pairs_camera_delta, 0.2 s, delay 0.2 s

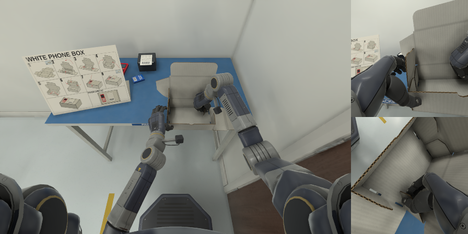R 159 -40 772, 41 33 85, -91 12 39, 0, tips 22 39 124, 20 52 124, 6 46 121, -10 43 56, -21 41 50. L -35 3 680, 34 -13 93, 37 93 0, 80, tips 15 1 124, 21 -93 126, 4 -94 125, -13 -94 122, -27 -92 108. Base. Head 0 55. Camera 1445, 0 -57 -82

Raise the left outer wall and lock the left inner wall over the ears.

R: position x=+0 y=+9 z=+5 rotation rx=-2.1 ry=+0.8 rz=+0.2 thumb thumb_x=+0 thumb_y=+37 thumb_z=-21 index index_x=-1 index_y=-17 index_z=-8 middle middle_x=-1 middle_y=-10 middle_z=-6 ring ring_x=+0 ring_y=+0 ring_z=+0 little little_x=+0 little_y=+0 little_z=+1 | L: position x=+12 y=-6 z=+3 rotation rx=+0.1 ry=+1.1 rz=+15.3 grip=-2 thumb thumb_x=+0 thumb_y=-1 thumb_z=+0 index index_x=+0 index_y=+0 index_z=+0 middle middle_x=+0 middle_y=+0 middle_z=+0 ring ring_x=+0 ring_y=+0 ring_z=+0 little little_x=-1 little_y=-3 little_z=-2
